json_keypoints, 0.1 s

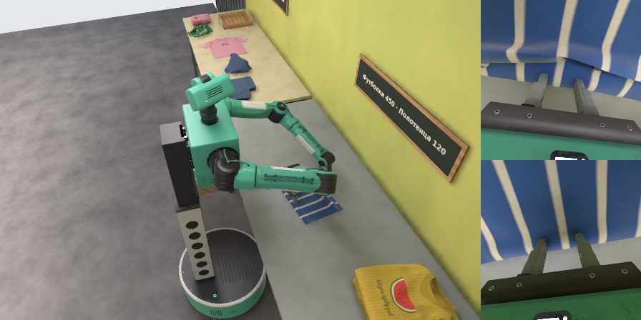R 446 -41 821, -1 -1 -100, 16 -99 0, 46. L 641 -7 821, 1 0 -100, -18 98 0, 43. Base. Camera -40 -1236 2297, 13 73 -68, 97 -23 -6
{"right": {"points": [446.5, -40.0, 941.5, 440.3, -8.0, 821.3, 451.2, -73.2, 821.6]}, "left": {"points": [640.5, -6.4, 941.5, 635.7, 24.2, 821.4, 647.0, -37.4, 821.5]}, "base": [0.0, 0.0, 0.000]}

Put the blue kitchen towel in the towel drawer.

{"right": {"points": [446.6, -39.8, 938.7, 440.4, -7.9, 818.5, 451.3, -73.1, 818.8]}, "left": {"points": [640.6, -6.5, 938.4, 635.9, 24.2, 818.3, 647.1, -37.5, 818.4]}}
